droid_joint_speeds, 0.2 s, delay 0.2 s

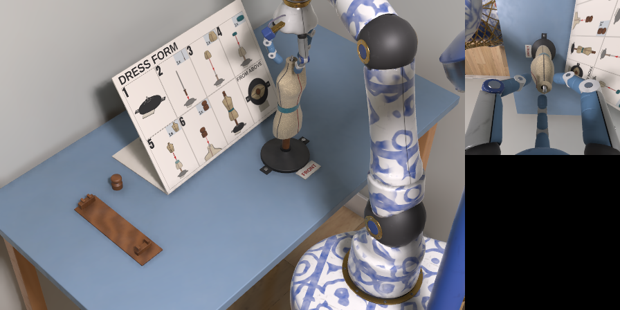R joints 36 11 -10 87 2 82 3, 359 -301 293, 0 0 -100, 64 -77 0, 42, tips 0 -29 146, 25 14 146, -26 14 146. Torso joints 468. Base. Camera 7 972 1288, 26 -67 -70, -93 -36 0

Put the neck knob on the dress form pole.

[-0.18, -0.01, 0.10, -0.38, -0.06, 0.41, 0.15, 0.71, 0.000, 0.000, 0.000, 0.000, 0.000, 0.000, 0.000, 0.000, 0.000, 0.000, 0.000, 0.000, 0.00]
